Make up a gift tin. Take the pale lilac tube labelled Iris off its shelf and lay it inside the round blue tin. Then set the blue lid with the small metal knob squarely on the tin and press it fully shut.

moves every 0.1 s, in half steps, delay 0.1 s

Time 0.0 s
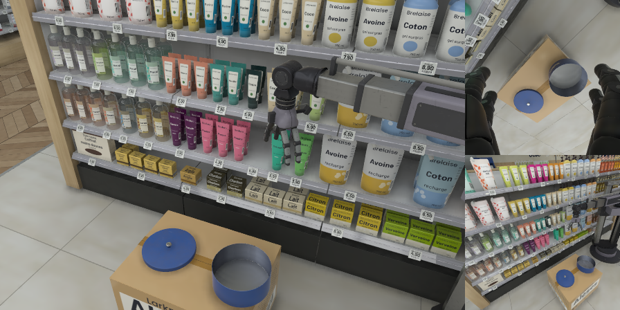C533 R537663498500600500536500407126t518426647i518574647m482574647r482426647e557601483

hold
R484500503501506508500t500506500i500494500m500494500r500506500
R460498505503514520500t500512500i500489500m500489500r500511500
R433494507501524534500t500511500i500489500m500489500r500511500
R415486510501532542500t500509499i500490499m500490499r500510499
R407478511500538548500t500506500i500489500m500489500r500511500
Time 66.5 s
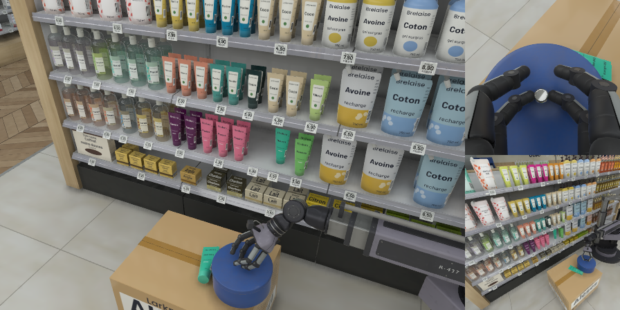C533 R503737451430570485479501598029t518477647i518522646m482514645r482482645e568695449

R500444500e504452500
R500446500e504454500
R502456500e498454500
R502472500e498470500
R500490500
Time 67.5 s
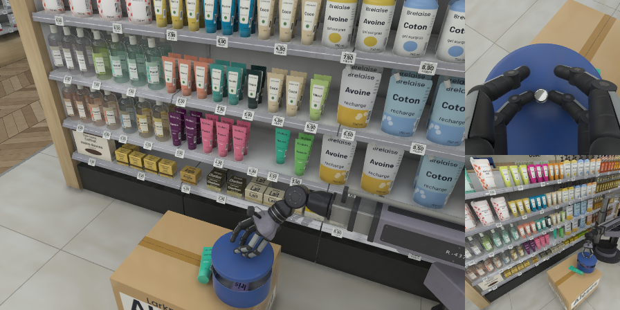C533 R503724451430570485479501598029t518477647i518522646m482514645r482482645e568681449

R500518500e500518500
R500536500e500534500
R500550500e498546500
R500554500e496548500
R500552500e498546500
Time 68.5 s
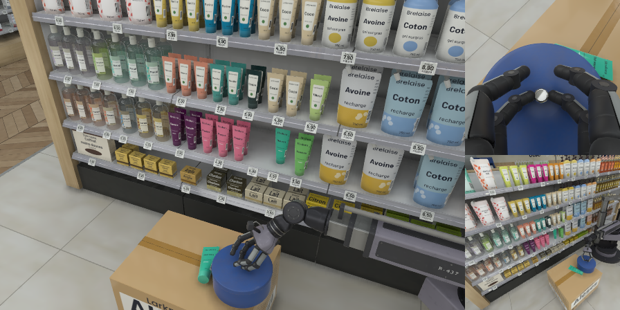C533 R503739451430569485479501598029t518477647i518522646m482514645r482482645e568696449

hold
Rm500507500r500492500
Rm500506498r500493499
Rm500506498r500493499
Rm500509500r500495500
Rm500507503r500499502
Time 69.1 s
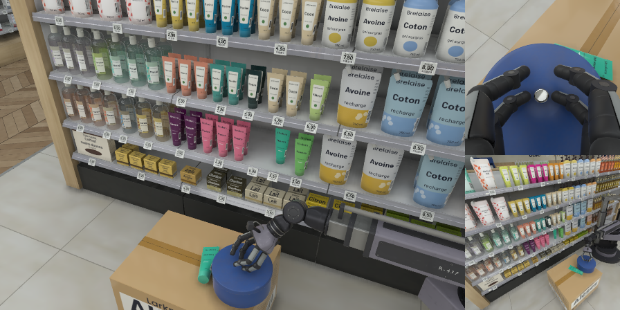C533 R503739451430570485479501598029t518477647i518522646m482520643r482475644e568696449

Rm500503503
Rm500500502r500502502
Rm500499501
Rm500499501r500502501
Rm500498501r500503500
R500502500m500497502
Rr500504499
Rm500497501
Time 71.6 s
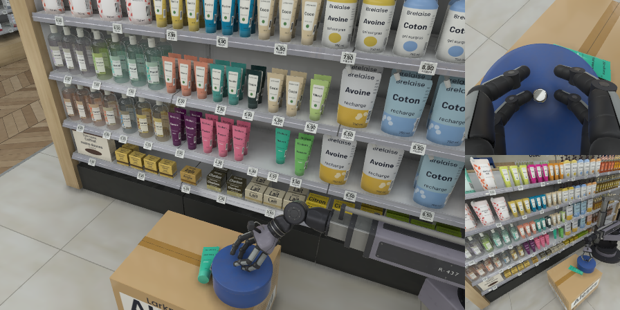C533 R503739451429569486480499598029t518477647i518522646m482524646r482478645e569697449

hold
Rr500497501
Rr500495502
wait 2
R498502500
R498494500r500497503e496488500
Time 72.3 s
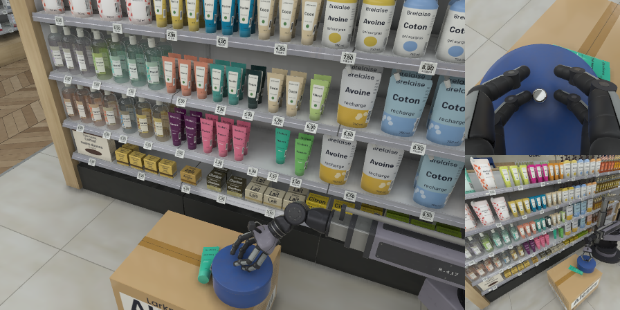C533 R503739451428568486480499598029t518477647i518522646m482523646r482477645e569698449

R498490500e496486500
R498490498r500498501e498488500
hold
Rr500501499
hold
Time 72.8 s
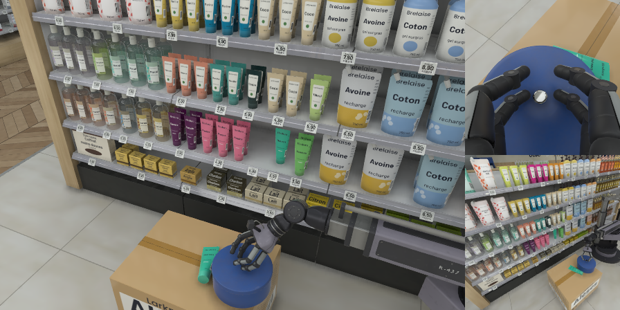C533 R502738451429569486480499598029t518477647i518522646m482523647r482475647e569695449

hold
R502500498498500500500
R504500496
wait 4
R500502500
R500506500
hold
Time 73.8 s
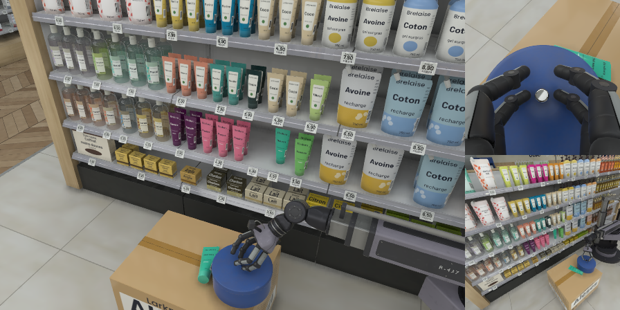C533 R503738451429569485480500598029t518477647i518522646m482523647r482475647e569695449

hold
hold
Rm500494501r500507501
Rm500487496r500513496
Rm500487496r500513496
Rm500487495r500513495
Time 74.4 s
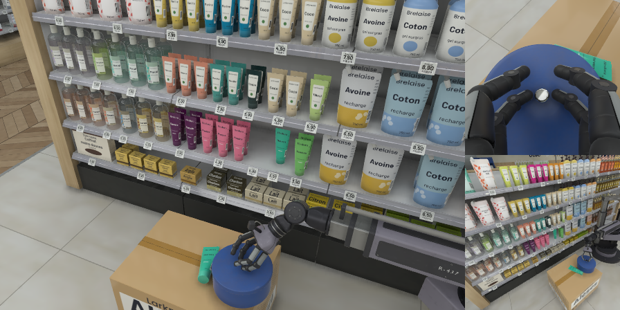C533 R503738451429569485480500598029t518477647i518522646m482517647r482481647e569696449

Rm500487495r500513495
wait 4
R502498500
R502494500e500494500
R502492500e500490500
R500494500e498492500
hold
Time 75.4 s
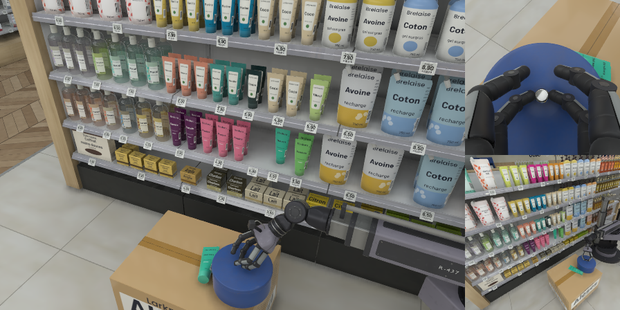C533 R503737451429569485480500598029t518477647i518522646m482515645r482483645e569695449

hold
R500498500
R500488500e500488500
R500472500e500472500
R500462500e498460500
R500462500e500462500
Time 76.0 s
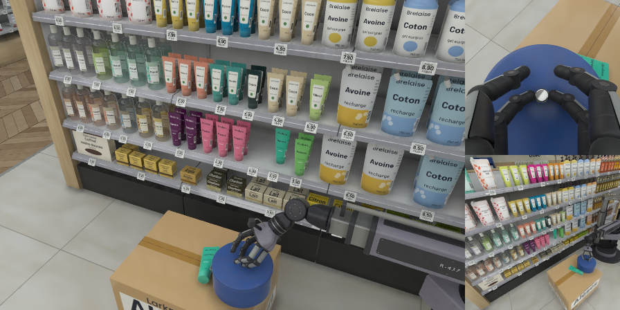C533 R503735451429569485480500598029t518477647i518522646m482515645r482483645e569693449

R500476500e500476500
hold
hold
hold
hold
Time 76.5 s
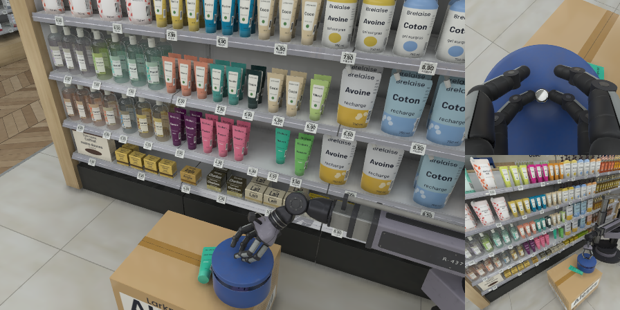C533 R503730451429569485480500598029t518477647i518522646m482515645r482483645e569687449

R500502500
R500512500e500512500
R500528500e500528500
R500540500e500540500
R502538500e500538500
R502526500e500526500
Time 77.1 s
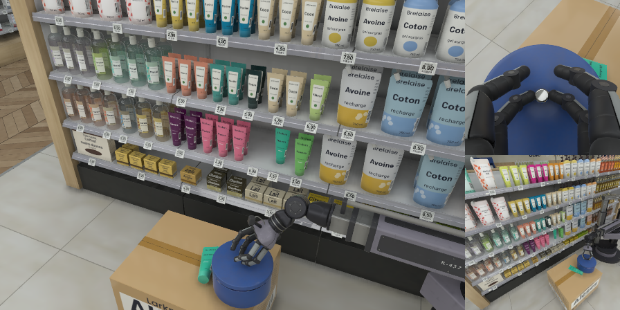C533 R503734451429569485480500598029t518477647i518522646m482515645r482483645e569692449

R500510500
hold
hold
hold
hold
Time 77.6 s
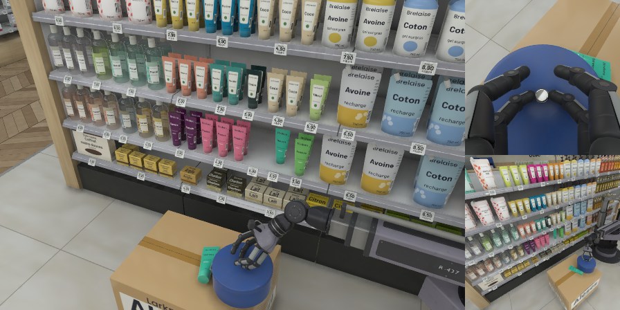C533 R503737451429569485480500598029t518477647i518522646m482515645r482483645e569695449

R500506500
R500512500e500512500
R500514500e500514500
hold
hold
Rm500491497
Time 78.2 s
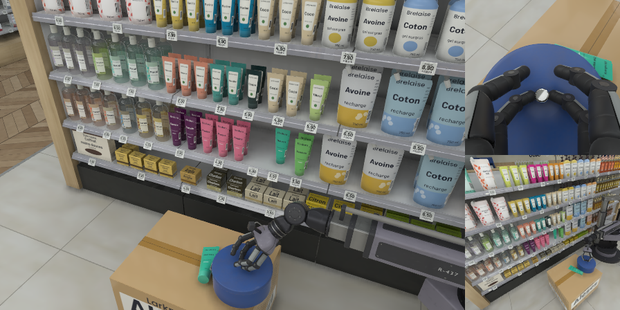C533 R503739451429568485480500598029t518477647i518522646m482515645r482483645e569697449

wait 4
Rm500493498
R502504500
R500506500
hold
hold
Rr500508498
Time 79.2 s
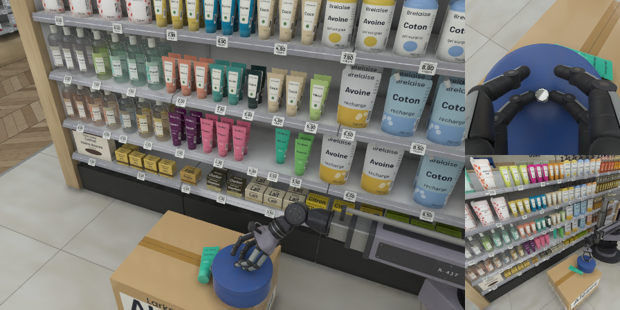C533 R503740451428568485480500598029t518477647i518522646m482516644r482483644e569698449

Rm500495499
hold
Rm500496499r500506498
R500504500m500498500r500502500
R500502500500500500500m500500501r500499500
R502500500t500498500i500502500m500501501
R502498500500500502500t500497500i500503500m500502501r500498501
R500496500498500504500t500497500i500503500m500503501r500497501
R500492500498500504500t500495500i500505500m500508501r500493501
R496488500498500506500t500490500i500510500m500518501r500485501
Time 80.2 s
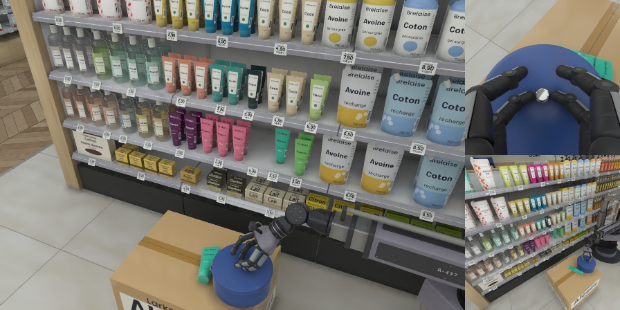C533 R503739451427567485480501598035t518474647i518525646m482518645r482481645e570698449

R494486500499500508500t500486500i500515500m500520501r500481501
R490480499499500512500t500483500i500518500m500521501r500480501
R486472497497500516500t500483500i500519500m500519501r500480501
R482464497494500522500t500483500i500519500m500519500r500481500
R480460497494500524500t500483500i500519500m500519500r500481500
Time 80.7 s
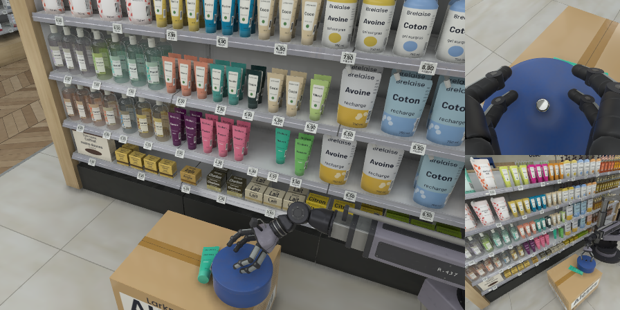C533 R500734450421558483480501598081t518451647i518548647m482546647r482454647e571698449

R480460497496500524500t500482500i500518500m500519500r500481500
R482464497497500520500t500490500i500511500
R488476497497500514500t500495499
R494488500t500499500
hold
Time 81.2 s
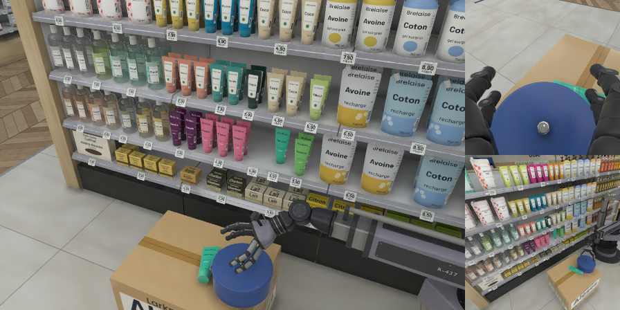C533 R496725449412545482480501598119t518433647i518568647m482568647r482432647e572698449

hold
hold
R500492500e500492500
R500480500e500478500
R500462500e502464500
R500450500e502456500
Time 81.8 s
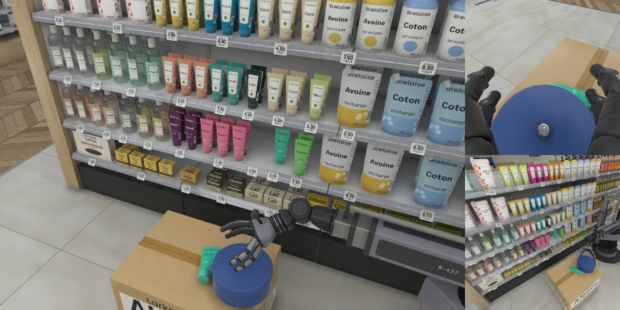C533 R496723449412544482480501598120t518432647i518568647m482568647r482432647e572696449

R500440500e504452500
R500442500e504452500
R500444500e504454500
R500448500e502454500
R500446500e502452500
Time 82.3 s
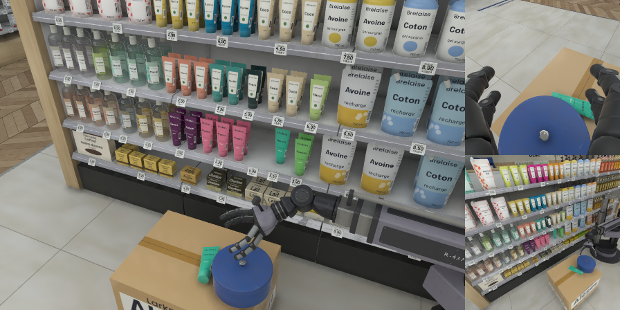C533 R496709449412543481480501598120t518432647i518568647m482568647r482432647e573684449

R500450500e500454500
R500458500e498454500
R500470500e498464500
hold
hold
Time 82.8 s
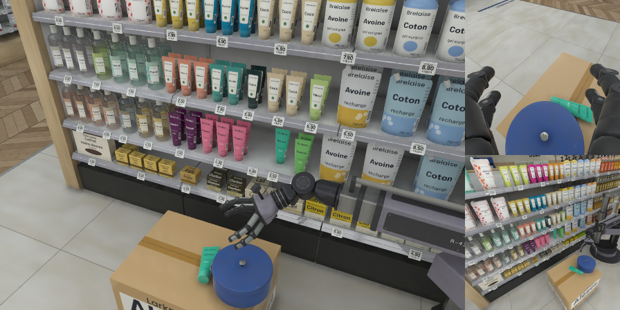C533 R496699449412544482480501598120t518432647i518568647m482568647r482432647e572672449

hold
hold
R488512503489504491500
R475524506477506480500
R463536509466510471500
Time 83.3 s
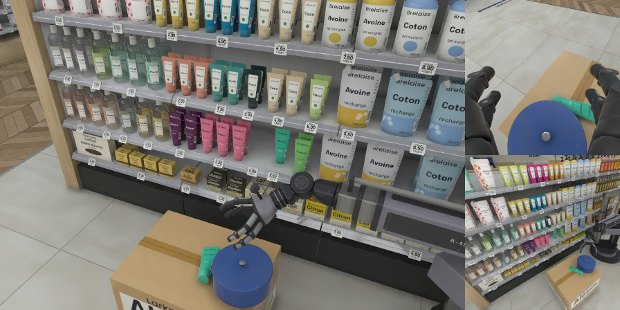C533 R495701450414547481482506598120t518432647i518568647m482568647r482432647e571672450

R461540511462514465500
R461544513461518463500
R465544515463522461500
R467542518465524459500
R469540518467526459500
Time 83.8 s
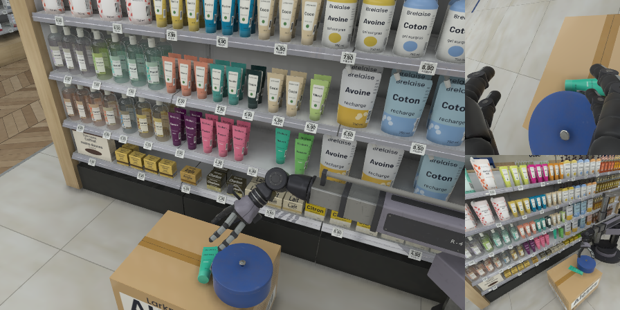C533 R486711453428564474504540591120t518432647i518568647m482568647r482432647e554672457

R470538520469528460500
R472536522473530460500
R474534526475532460500
R476532526479534460500
R478532528481538458500
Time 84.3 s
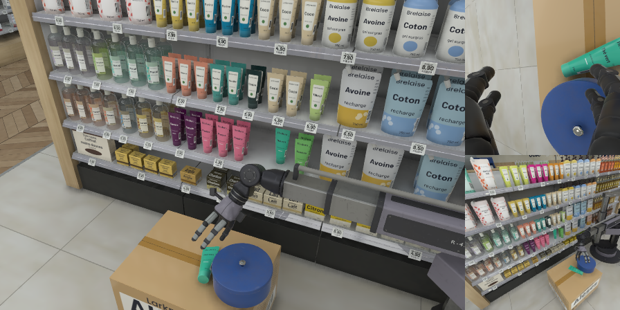C533 R479721458447580472543554573120t518432647i518568647m482568647r482432647e536672464

R480528529483538459500
R482526531485538461500
R482522531489540461500
R484520531491542463500
R488514523494532473500
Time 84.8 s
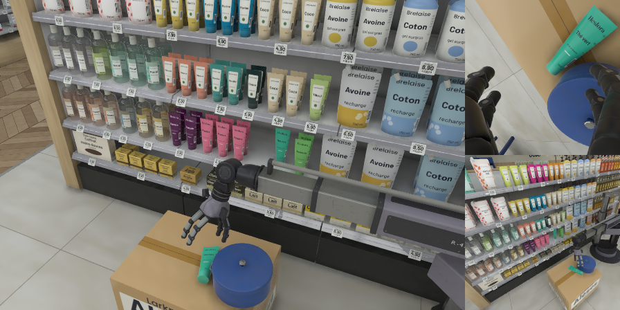C533 R474728466469592476581539544120t518432647i518568647m482568647r482432647e518672470

hold
R498502502500504496500
hold
hold
R498502506498506494500
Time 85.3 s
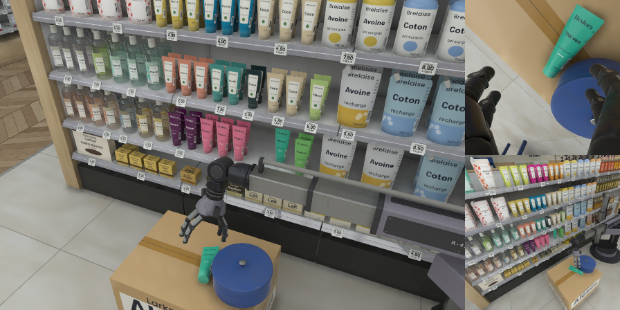C533 R473730469475594477588532534120t518432647i518568647m482568647r482432647e512672472

R495506512499516488500
R491508517499526482500
R491508519499530480500
R490508523498532478500
R490506523500532478500
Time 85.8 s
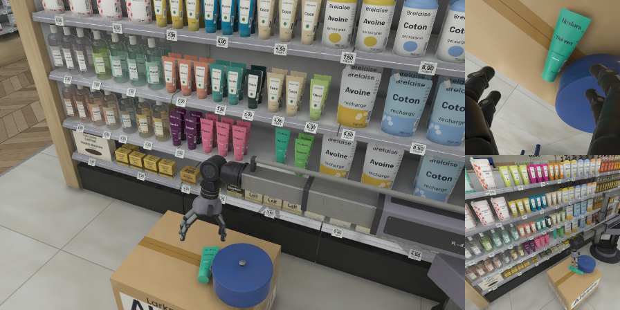C533 R472731472483597480597520517120t518432647i518568647m482568647r482432647e506672474

R490506523502534478500
R490504521502532478500
R493504520501526482500
R493502514503520486500
R497500508503512492500
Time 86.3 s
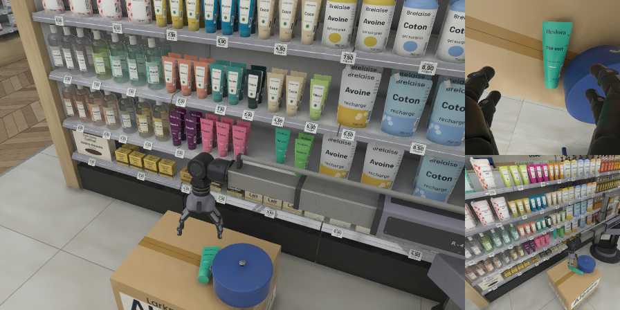C533 R470733478496599484599502490120t518432647i518568647m482568647r482432647e496672477

hold
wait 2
R500502500
R500508500e500508500
R500522500e500522500
R500536500e500536500
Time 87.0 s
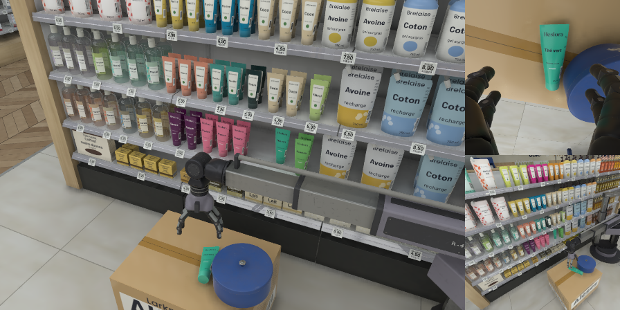C533 R470733479498599485599500486120t518432647i518568647m482568647r482432647e494672478

R500550500e500544498
R500560500e498546496
R500560500e500548498
R500560500e500546500
R500560500e500546500
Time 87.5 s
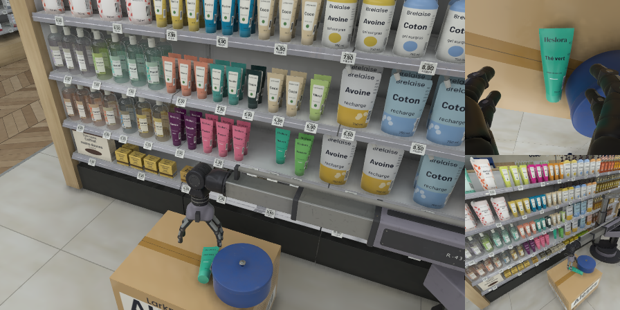C533 R470744478498599486599500487120t518432647i518568647m482568647r482432647e494683477

R500560500e500546500
R500558500e500546500
R500560500e500546500
R500558500e500546500
R500550500e500546504
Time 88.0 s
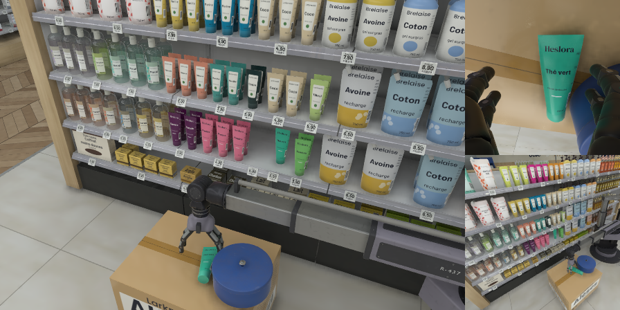C533 R470757478498599486599500487120t518432647i518568647m482568647r482432647e494696477

R500534502e500536504
hold
R500500500
hold
hold
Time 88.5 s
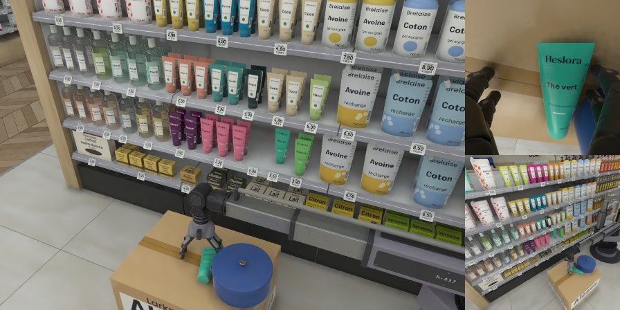C533 R470763479498599485599500487120t518432647i518568647m482568647r482432647e494703478

R494502498500492500500t500502500
R488502497500484500500t500507500i500494500m500495500r500506500
R482500495500478500500t500512500i500489500m500489500r500511500
R478498492500474500500i500493500r500511500
R478500492500472500500t500507499i500505499m500490499r500510499
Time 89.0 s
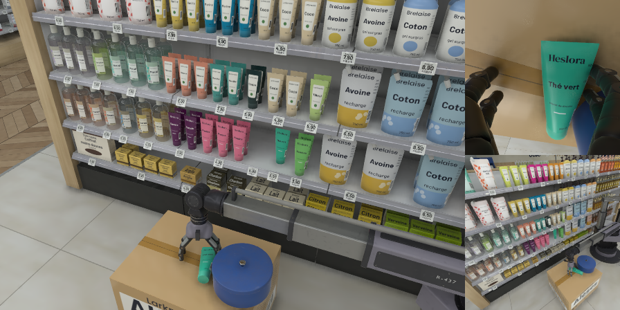C533 R468764478499599485600501496108t518439647i518563647m482563647r482438647e491703477

R478500492500472500500t500504500i500508500m500490500r500511500
R479500490500470500500t500504500i500506500m500501500r500511500
R479500488500470500500t500505500m500504500r500505500
R481500489500472500500t500507500r500505500
R481500489500472500500t500507500
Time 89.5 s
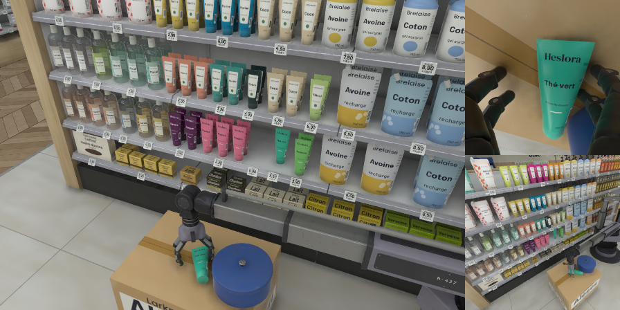C533 R462763476503599485598500522103t518448647i518567647m482557647r482453647e484703475

R481500489500472500500t500496500i500496501m500496500r500504500
R481500487500470500500t500503500i500482503m500482501r500515499
R483500487500472500500t500513499i500467503m500468499r500528495
R485500485500472500500t500523498i500459500m500461496r500535491
R485502485500472500500r500524493
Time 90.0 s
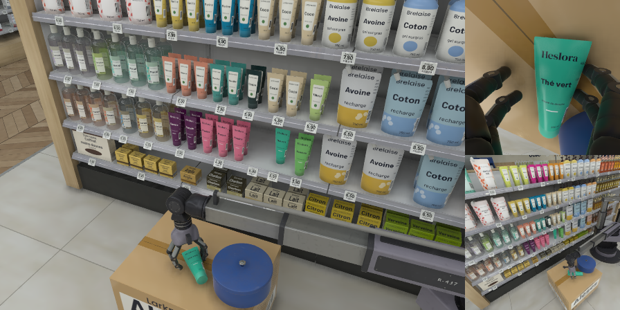C533 R458763472507599486589500546081t518457647i518553649m482544647r482469646e477703472

R485502485500472500500t500518495i500474492m500473492r500523492
R487502487500476500500t500490501i500504496m500506500r500484503
R491502489500480500500t500479502i500513496m500515500r500475502
Rt500476503i500517498m500518501r500473502
Rt500489500i500511499m500511500r500486500
